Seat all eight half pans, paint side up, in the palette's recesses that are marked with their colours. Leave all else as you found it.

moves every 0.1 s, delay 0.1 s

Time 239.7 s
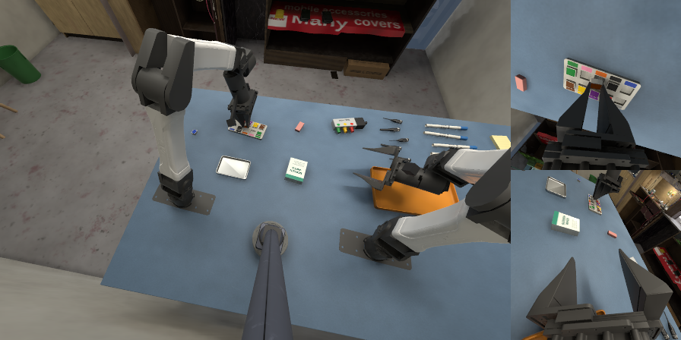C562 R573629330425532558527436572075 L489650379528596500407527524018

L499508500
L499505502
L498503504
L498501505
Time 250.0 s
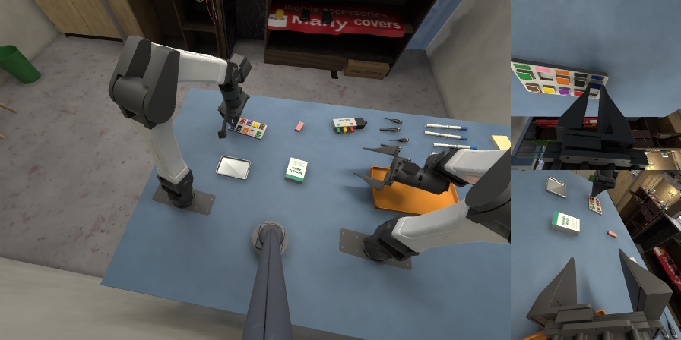C562 R573629330425532558527436572075 L476653385510594532405500530018

hold
L499500498
hold
hold
L499500498499501500505
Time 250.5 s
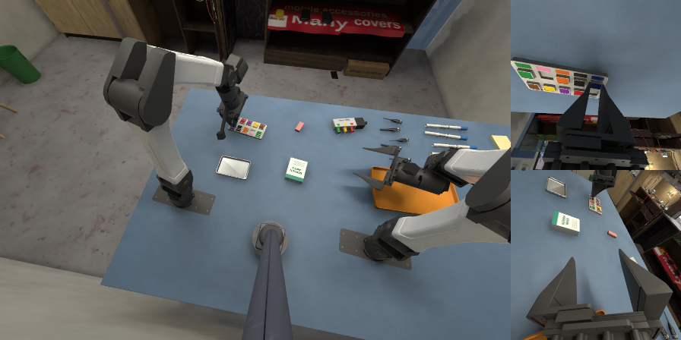C562 R573629330425532558527436572075 L475653385513593533405502530018

hold
hold
hold
L498496497499501501500
L496488493497500501500
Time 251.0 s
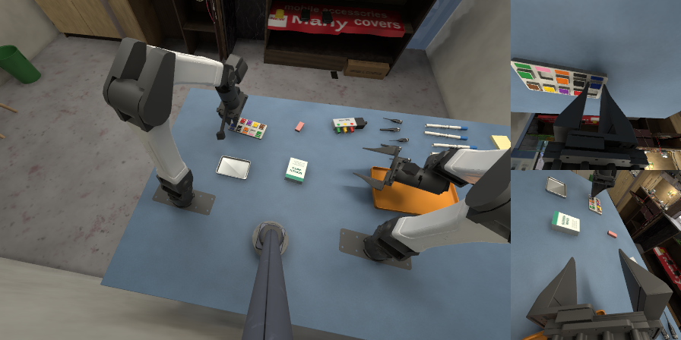C562 R573629330425532558527436572075 L475653384513593533405502530023

L495477491496500501500
L495467490
L494463487496500501517
L494462484497501500500
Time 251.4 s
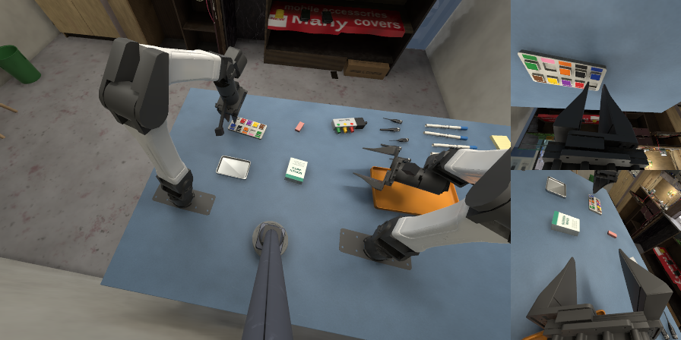C562 R573629330425532558527436572075 L475646384513593533405502530023

L494465483497501499540
L494470482498501499535
L494477484498501499500
L495483485499501499500
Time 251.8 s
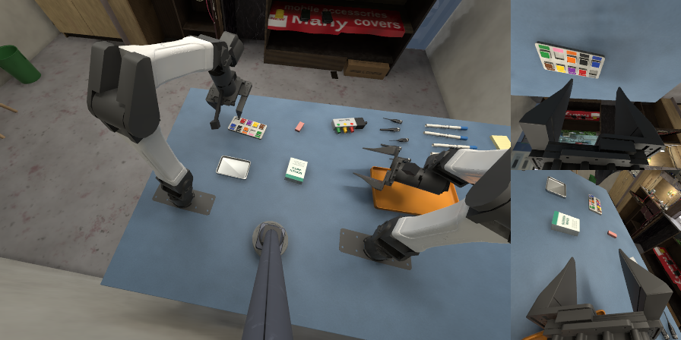C562 R573629330425532558527436572075 L474635382514593534405503530075

L495489487499501499500
L497493491
L498497493499501499500
hold
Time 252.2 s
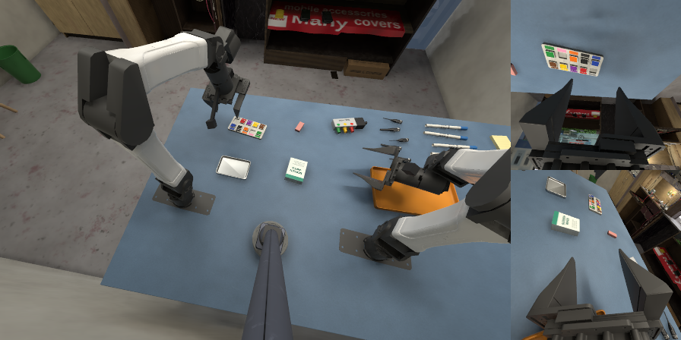C562 R573629330425532558527436572075 L473631379515593534405504530075

hold
hold
hold
hold
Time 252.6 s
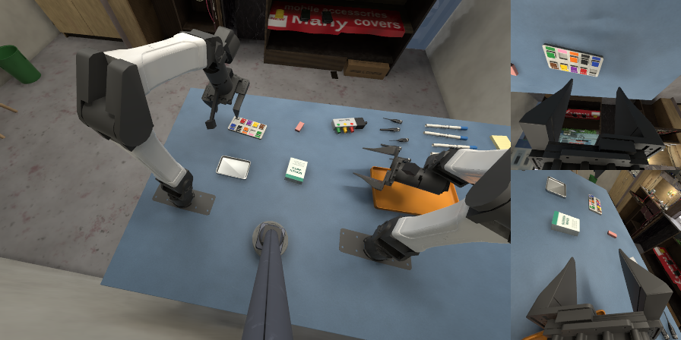C562 R573629330425532558527436572075 L472631379515593534405505530075

hold
hold
hold
hold
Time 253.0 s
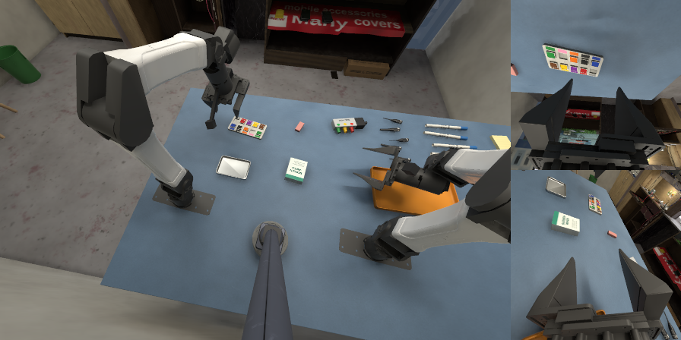C562 R573629330425532558527436572075 L473631379515593534405505530075

hold
hold
hold
hold
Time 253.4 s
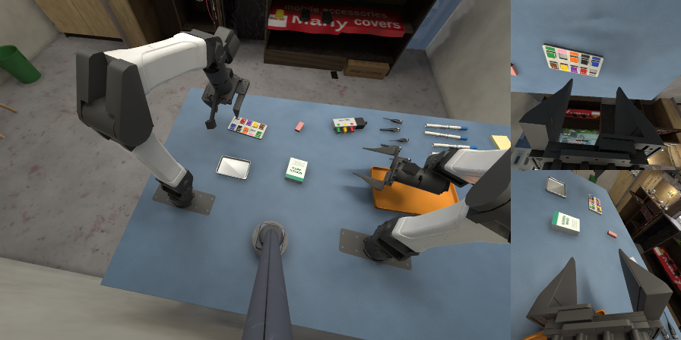C562 R573629330425532558527436572075 L473631379515593534405505530075

done
